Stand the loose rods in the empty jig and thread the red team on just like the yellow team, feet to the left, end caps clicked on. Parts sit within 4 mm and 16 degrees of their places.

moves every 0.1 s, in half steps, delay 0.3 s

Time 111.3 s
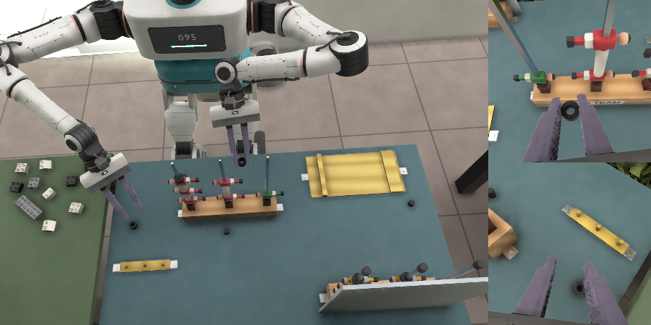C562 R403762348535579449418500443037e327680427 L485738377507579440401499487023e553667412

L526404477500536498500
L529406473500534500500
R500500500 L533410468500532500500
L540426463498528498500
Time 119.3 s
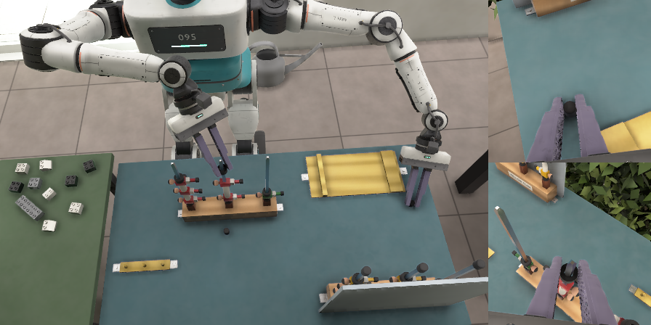C562 R474713357533578448416500446023e378651406 L614781360485571431402500521017e586694458

R500534502 L477440507
R500510500500500500500 L455434513
R498506502500500500500 L449442514500502500500
R500506500 L457456513
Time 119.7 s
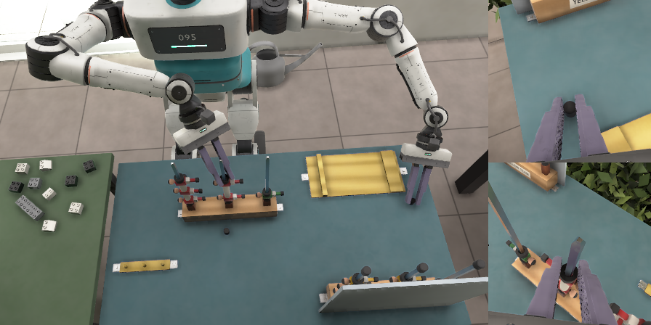C562 R475725357533579448416500446022e379656403 L612775360486571431402500521017e587693462

L471472509
L486488503
hold
L500502500
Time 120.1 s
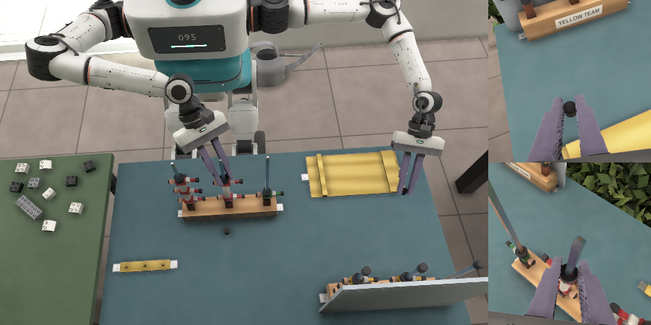C562 R474725357534578448416500446022e379656403 L603764363486571431402501521017e587692476

hold
hold
R500504500500500500515 L474488501
L446472502
R500502500 L424456500e495504531
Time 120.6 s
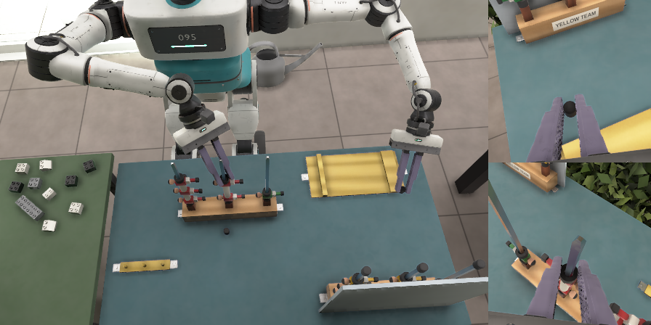C562 R475725357534579448416500446022e379656403 L602762363485571431402500522017e587692477

R500502500 L410450502e497506526
L403448500e496502523
R496498504 L404448502
R484494522 L404446502
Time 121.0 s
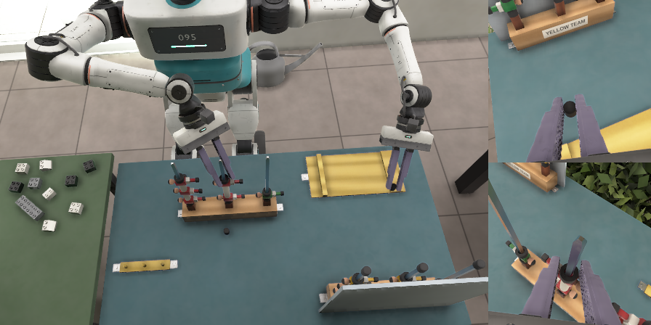C562 R474725357533579448416500446038e379656403 L591757364485571431402501521017e587693482

R470496541500498500500 L404450502
R453516551500486502500 L404448502
R443542552502476502493 L401448501
R443560546504470502500e417528513 L401448501
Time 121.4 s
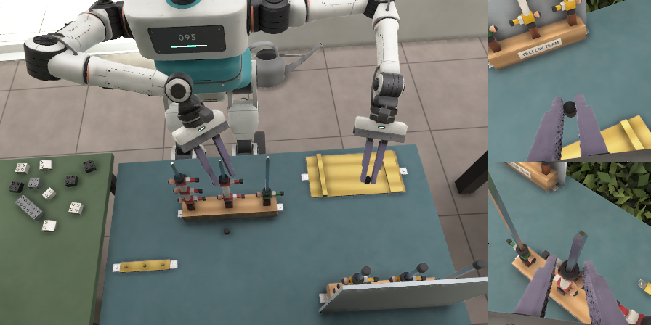C562 R473725359533579448416500446037e378655404 L570745364486571431402501521017e586692486

R448566542502466502500 L403448500
R452566537502464502500 L406448502
R453564531502464502500 L404450502
R455564529502464502500 L401448501
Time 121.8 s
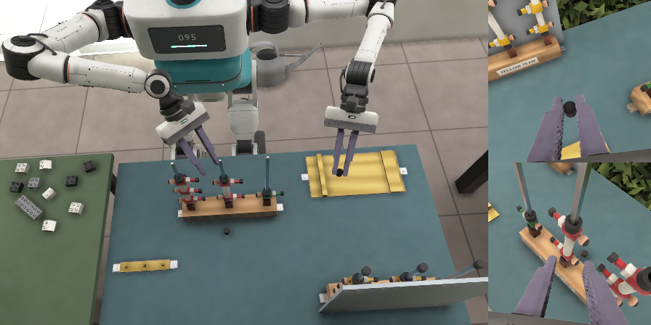C562 R462733370541579454425500433032e362659406 L548733365485571431402501521017e587691481

R455564531502464504500e450530521 L403448500
R453566531502466504500e458524523 L404448502e486462407
R451568533500466502500e462526522 L404448502
R453566531500468502500e466530520 L404448502
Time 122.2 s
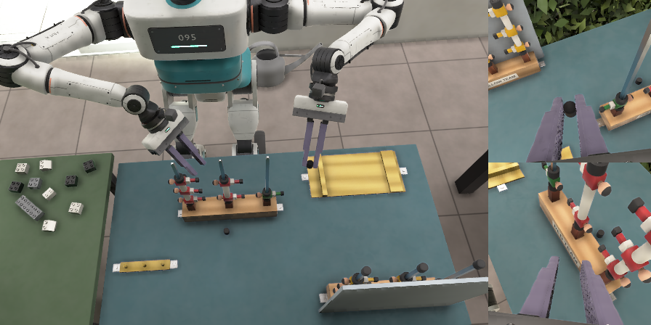C562 R451747378550580468447500416030e347669411 L527722366485571431402501521017e587688466

R459560527500474502500e470540517 L404450502
R472550519500482502500e475544513 L405448500
R483538510500490502500 L403448500
R492520505 L403448500
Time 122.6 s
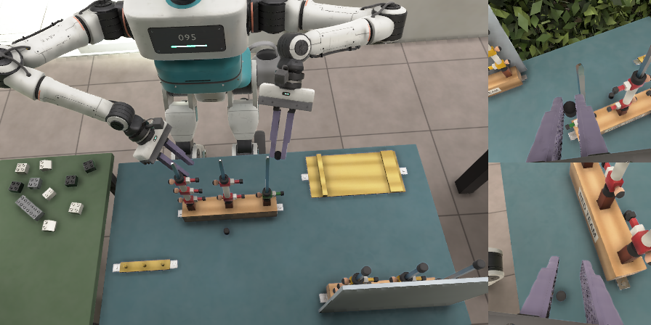C562 R441762385556581482470500405030e338675416 L505710366485571431402501521017e581679445

R498506502 L409450494
R500500500 L427460474
L451476453
L477498450
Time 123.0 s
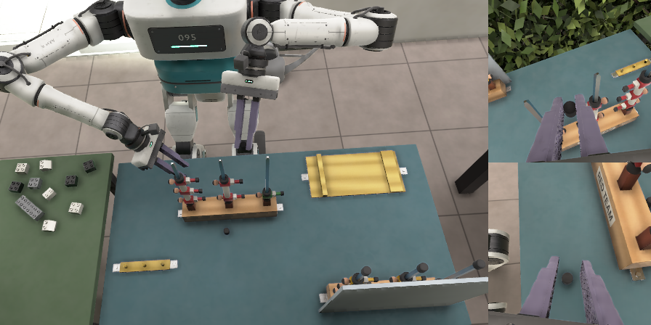C562 R437770388556582487478500402030e335681417 L484698367486571431402500521017e567666426

L492512461
L498510478
L501504494
hold
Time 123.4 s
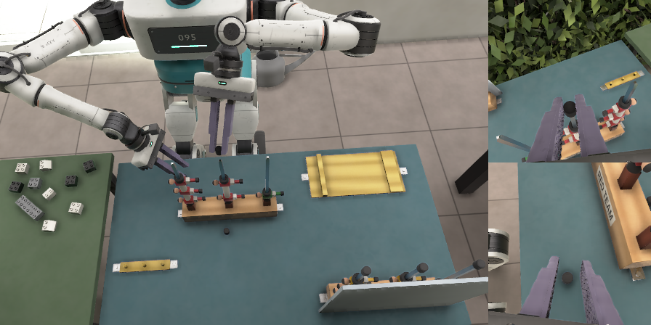C562 R437770388556582487478500402030e335681417 L472693359486572432402500521017e555661417

hold
L502510504
L505518508
L505520506
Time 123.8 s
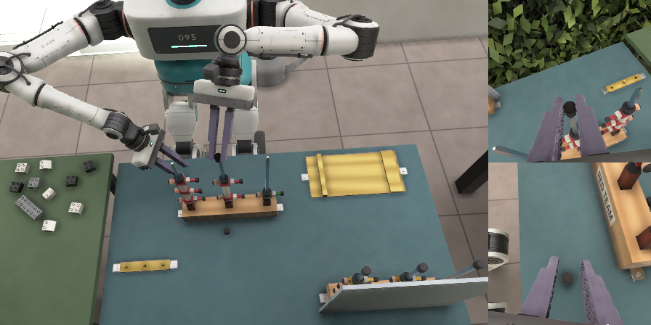C562 R437770388556582487478500402030e335681417 L472694356485571431402500521017e555662416

L502520502
L500522500502500500500
L500522500504500500500
L500524500504500500500e498502498
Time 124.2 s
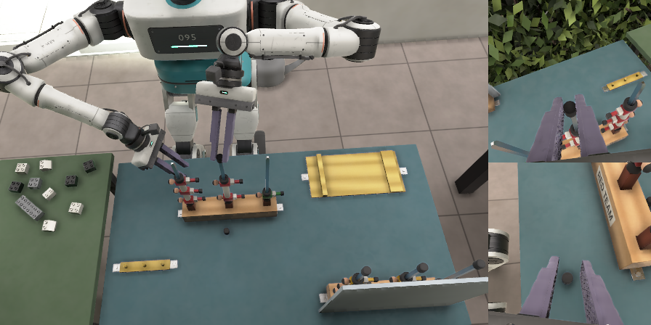C562 R437770388556582487478500402030e335681417 L473697357485571431402500521017e556664416

L500534500508500499500
L502544500
L502552502512500497500
hold
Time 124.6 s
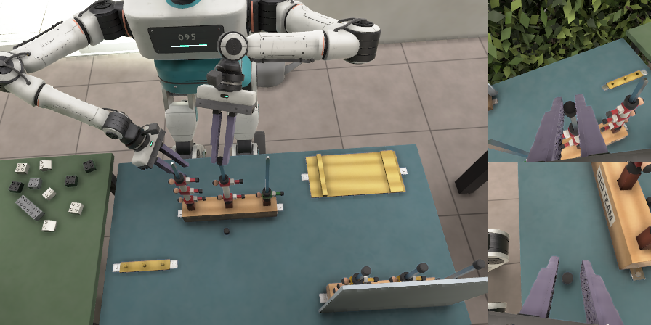C562 R437770388556582487478500402030e335681417 L473700357485571431402500521017e556664416

L504554502
hold
hold
L504528502510498497500
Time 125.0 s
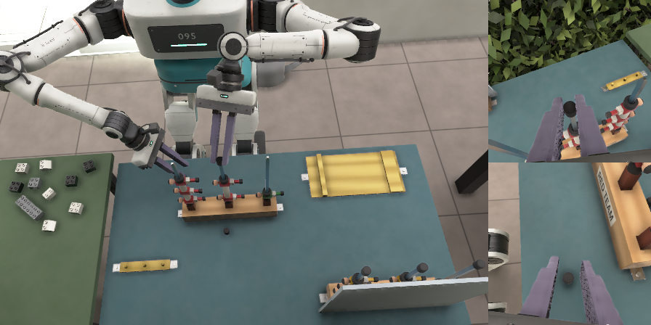C562 R437770388556582487478499402030e335681417 L472700357484570430402500521017e556665416

L504508502504498498513
L502502498502500500500
hold
hold
hold
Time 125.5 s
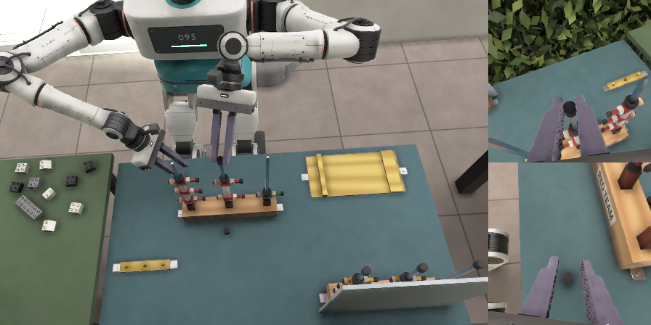C562 R437770388556582487478500402030e335681417 L473700357485570430402500521017e556665416

hold
hold
hold
L500496502
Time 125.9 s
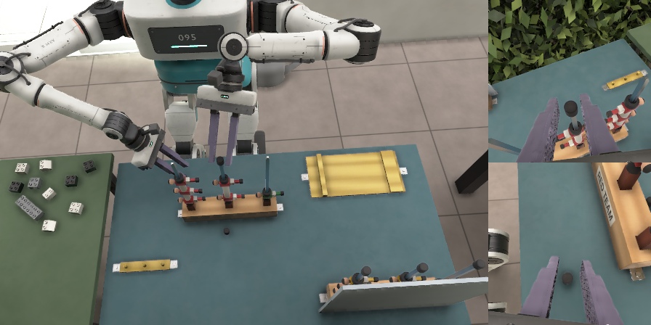C562 R437770388556582487478500402030e335681417 L473700357485571431402500521030e557665416

L501472506500504500500
L501446508500508500500
L500436504500520500500
L498440496500532500500
L495460476500538500500e520510514
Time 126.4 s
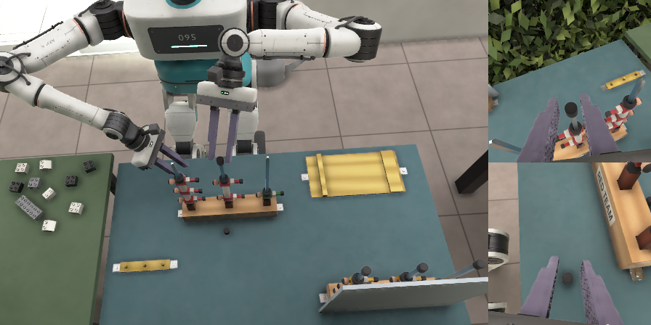C562 R437770388556582487478500402030e335681417 L473698358484571431402500522030e557664417

L490478459500538500500
L487494453500538500500
L487504455498538500500
L490516461498538500500
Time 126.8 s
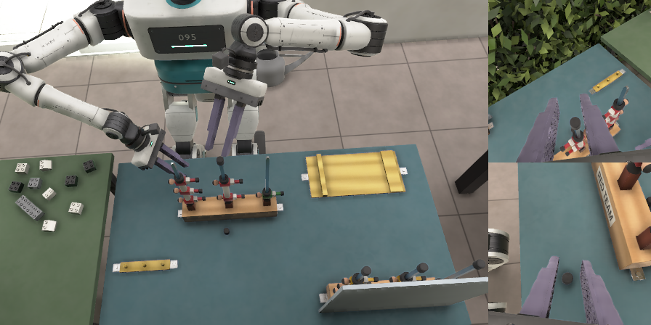C562 R437770388556582487478500402030e335681417 L472685355468571437411500545030e560663420

L493528469498538500500
L493536477498538500500
L496540484498538500500
L497542488500538500500
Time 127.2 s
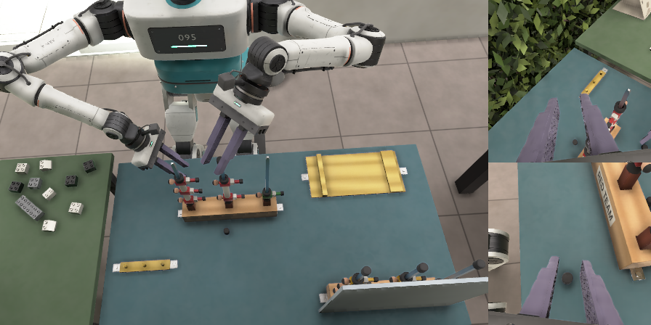C562 R437770388556582487478500402030e335681417 L470687346451571449428499569030e560670417

L497542492500538500500
L495542494498540500500
L498546496498538500500
L500546496500538500500
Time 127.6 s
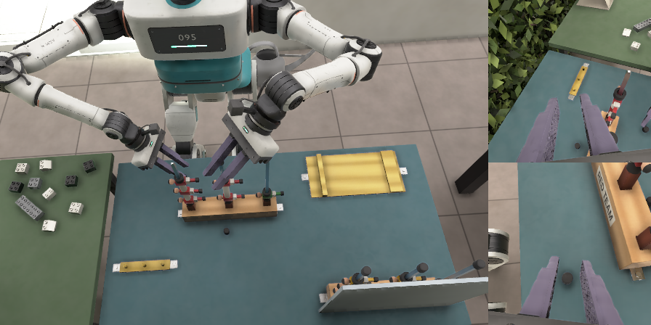C562 R437770388556582487478500402030e335681417 L469695343440571464448499585030e559678414

L500548498500538498500
L498548500500538498500
L498550502500538500500
L500556500498538500500
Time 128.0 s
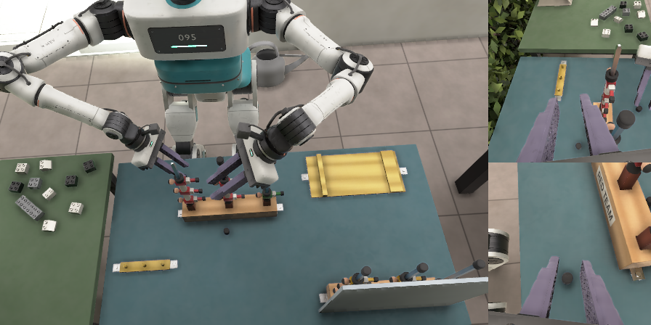C562 R437770388556582487478500402030e335681417 L468706341431570485479499598030e555685410

L500564500498536500500
L500576502500530500500
L500588500500522498500
L500600500
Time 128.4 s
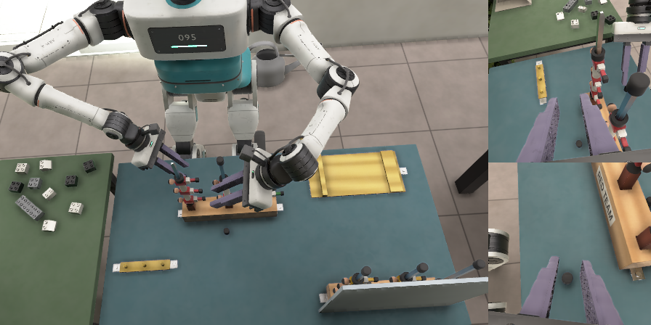C562 R437770388556582487478500402030e335681417 L468718342429570506508500600030e547690404

L500608500
L502610500
L502608500
L500600500500500500500
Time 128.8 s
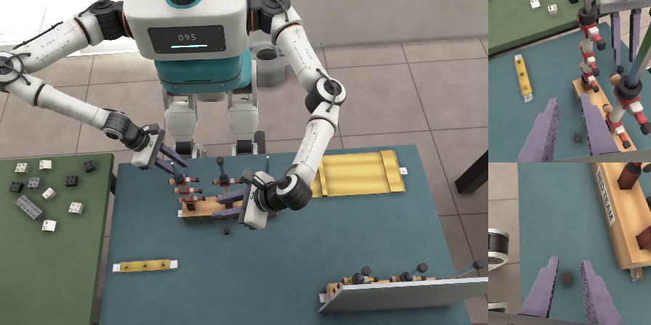C562 R437770388556582487478500402030e335681417 L468738342431571515521499598030e540698402

L500588498
L500568498
L500548500
L500524500
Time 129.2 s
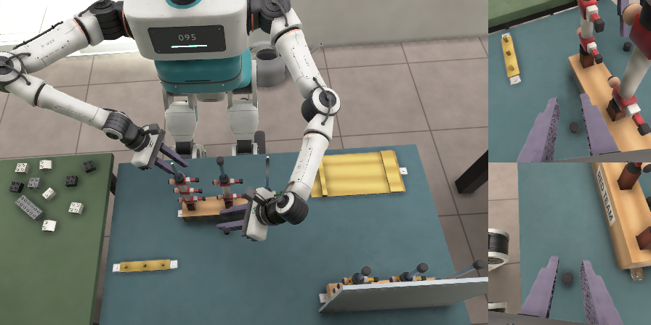C562 R437770388556582487478500402030e335681417 L468761342431570516521499598030e539709403

hold
hold
hold
hold
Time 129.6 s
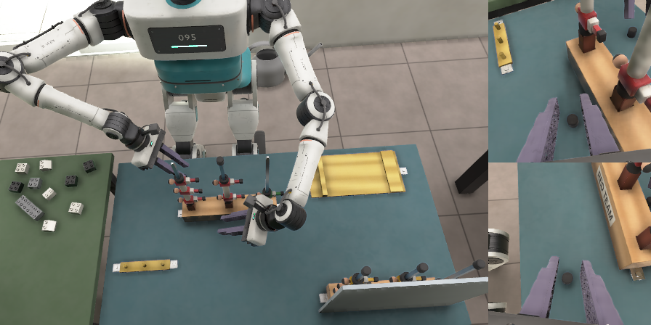C562 R437770388556582487478500402030e335681417 L468770342431571515521499598030e536713403

R498524498500498500500 L500524498498500500500
R498548498 L502548498
R498552498e503540494 L502552498
R500540500500500500470e498540498 L500540498500500500470
R500524500e498526498 L500524500
R500510500 L500510500
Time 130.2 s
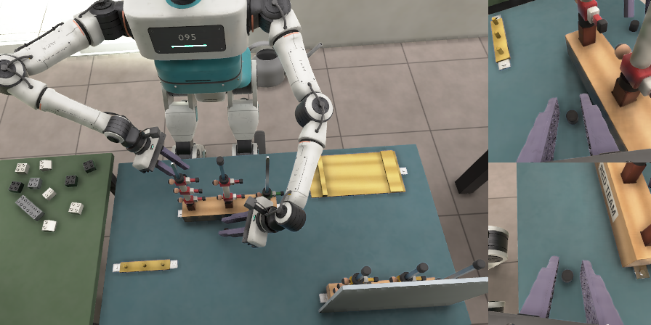C562 R436775388556582488479500402030e336684416 L468775342431571515521500598030e534715403

hold
hold
hold
R500496498 L500498500
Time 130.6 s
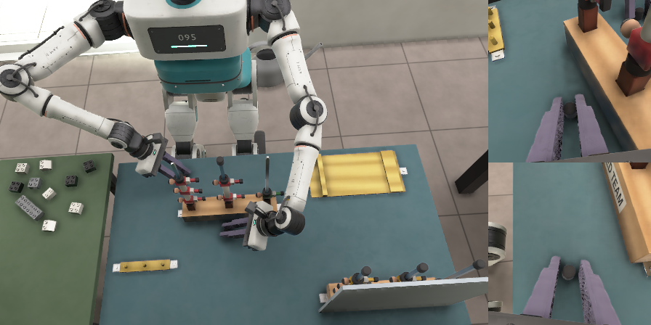C562 R437781388556582488479500402017e336690416 L468781342430570515521500598017e531717403

R500474498 L502474500
R502448496 L506444497
R503424492500502500500 L513416493500498500500
R504408483500506500500 L519402486500494500500
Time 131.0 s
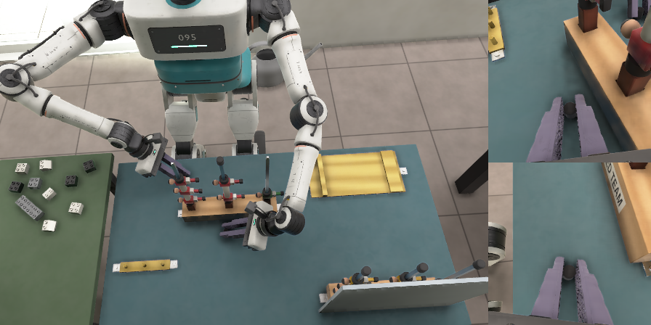C562 R436780387556582488479500402017e336690416 L468780342431571515521500598017e531717403

R506404481502508500500e495452511 L525396485500492500500e534450498
R506404479502508500500e499452510 L527398487500492500500e530448501
R508404477500508500500e499456510 L527398493500492502500
R507404475500508500500e505458508 L528398499500492502500
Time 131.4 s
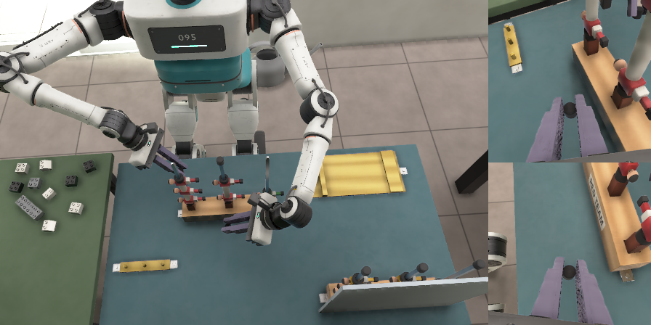C562 R437763385556582486476500403017e333683419 L471761339431571512518500598017e538710403

R507404475500508500500 L531398505500492500500
R507402475500510500500 L530400513502492500500
R507404475500510500500 L530402519502490500500
R507406473500510500500 L531402523500490502500
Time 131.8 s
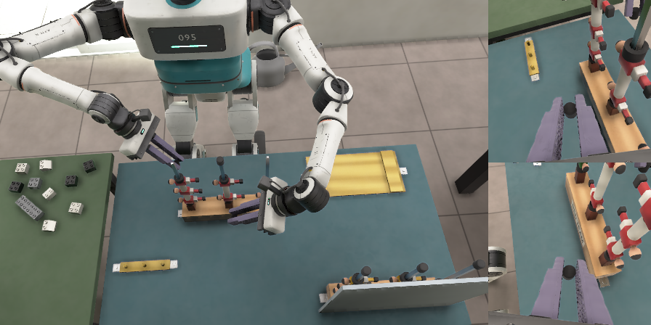C562 R438744380555582483470500404017e334673421 L477741338430571508512501599017e545700404

R509406469500510500500e520456502 L533404529500492502500
R510408465498510500500 L538408532500492500500
R513412456498508500500 L543414542500492500500
R515416450500508500500 L546424549500494500500
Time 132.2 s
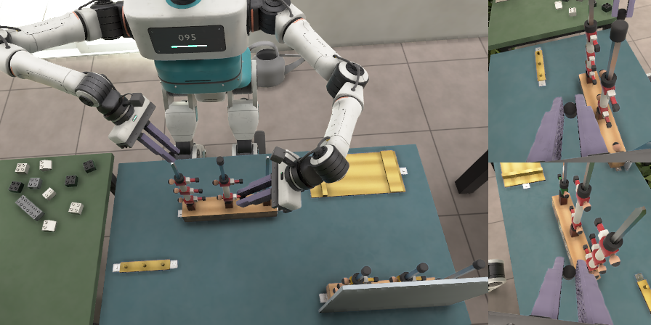C562 R440722375553582479463501407017e336665422 L484719341429571503504500600017e554691409

R515428450500506500500 L546442553502494500500
R517444454498506500500 L542458554
R518470462 L527478543500498500500
R519492472 L509494529
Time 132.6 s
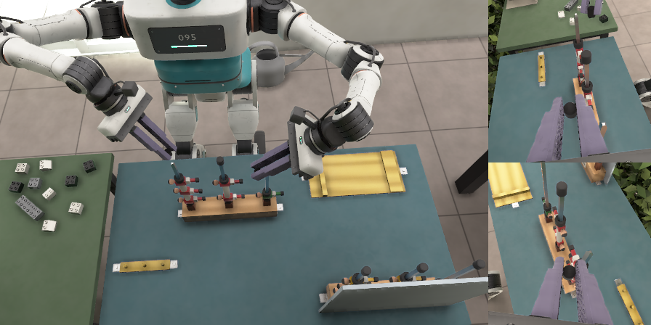C562 R443700364552582476457501410017e343656420 L495698352429571497497501600017e563685416

R510500485500502498500 L500502516502500502500
R503500494
L500500500500500500500
hold
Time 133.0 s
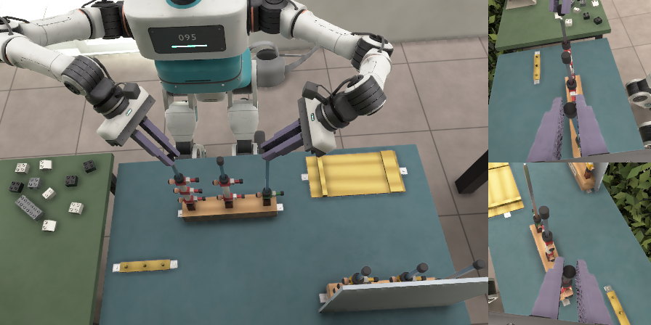C562 R446695357551582474455500411017e351653416 L499694360430571496496501600017e569684423

L500502498
L500510498
L502520496
L502522498e507502509
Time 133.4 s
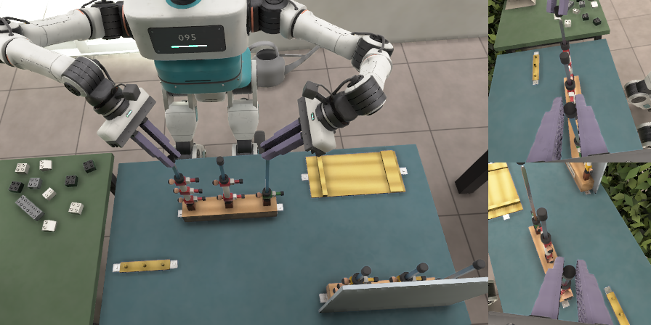C562 R447695356551582474454500411017e351654415 L500694360429571497495500600017e570684424

L500520500
L500518500500500498500
L502522500500500496500
L502526500499500494500
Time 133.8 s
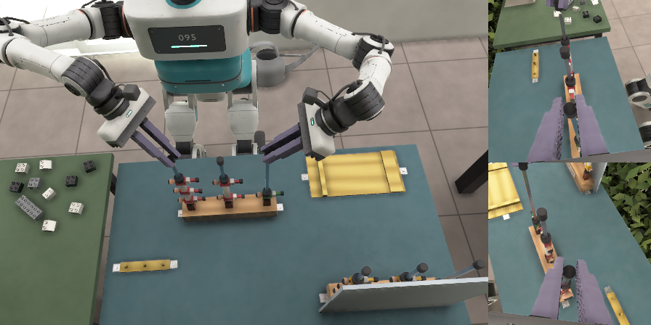C562 R447695356551582474454500411017e351654415 L500698360429571497495500600017e571685425

L502536500503498492500
L502546498
L504552498505500489500
L504554498
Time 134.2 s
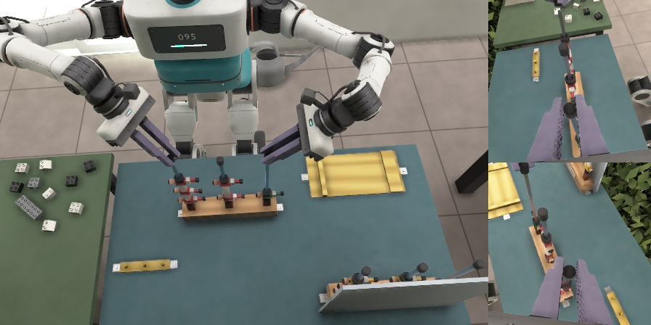C562 R446694357551582474454500411017e351653415 L499700360430571495495502600017e571686426

L504554498
hold
hold
R503512494 L504528498506500495500
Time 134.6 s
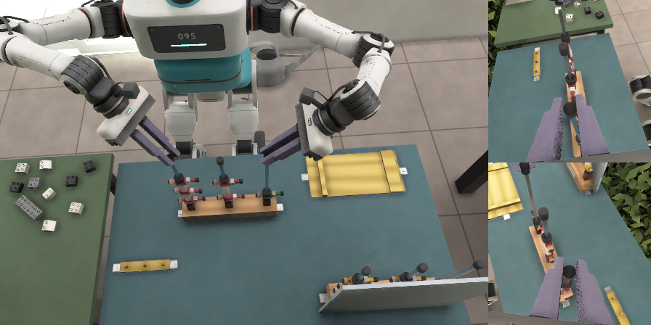C562 R446694357551582474454500411017e351653415 L499700360430571495495503600017e571686426

R503522492502500502500 L504506498506500501513
R501524492 L502502498
R500520496
R498522500500500502500 L498502502
R498528500500500504500
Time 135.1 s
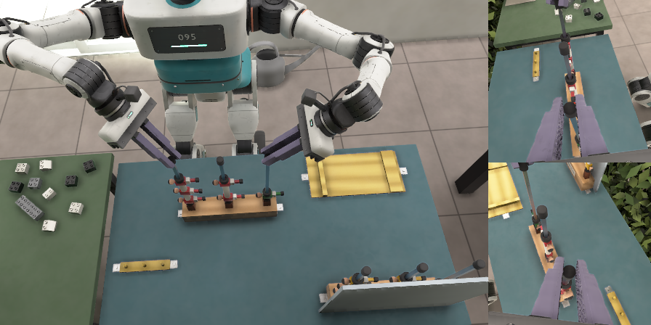C562 R447697356551582474454500411017e351654415 L500700360429570496495501600017e571686426

R500532502503500506500e506498497
R498542502505500508500 L502496500
R496544500 L514480500
R496544500 L530466503500498500500
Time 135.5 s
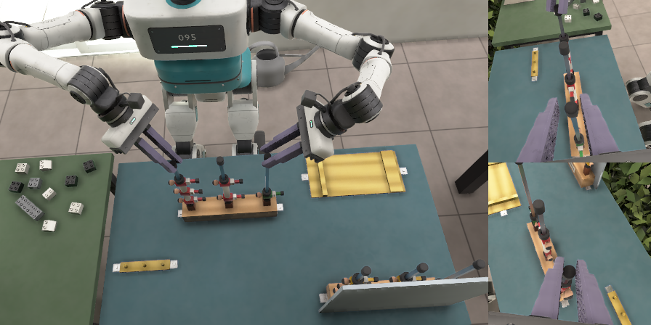C562 R447700356550582474454500411017e351656414 L500700360430571496495500600030e571686425

L560486512500494500500
L585520521500490500500
L595542526500488500500
L593546526502486500500
